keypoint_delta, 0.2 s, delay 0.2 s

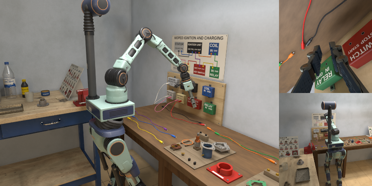R 398 472 1511, 34 94 -4, 11 0 99, 21. Base. Camera 599, 0 25 97, 100 0 0

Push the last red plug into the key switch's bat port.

R541525436480498474507499467 B500500500
